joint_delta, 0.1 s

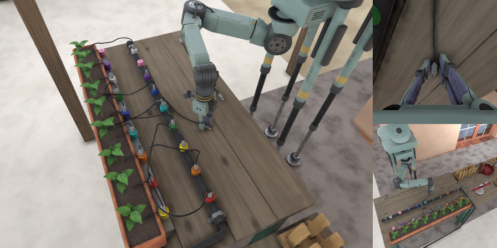R joints 40 100 -88 116 -78 86 131, 635 151 19, -2 4 -100, -82 -58 0, 21. Torso joints 612. Base. Camera 974 733 841, -26 -57 -78, -91 41 0

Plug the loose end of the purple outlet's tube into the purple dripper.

R500499498500498498500479 B500500500
